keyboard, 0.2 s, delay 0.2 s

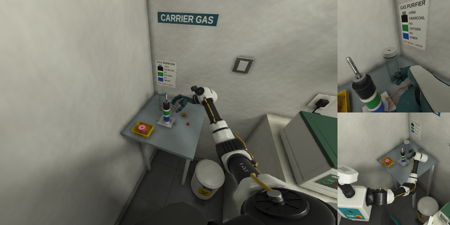R 47 506 619, -70 69 -19, -28 -3 96, 69, tips 15 5 125, 24 89 126, 6 89 126, -10 40 64, -21 39 59. Base. Head -25 40. Camera 618, 1 67 74, 100 -1 0

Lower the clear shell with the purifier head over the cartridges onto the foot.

> d8 w13 e5 j5 x1
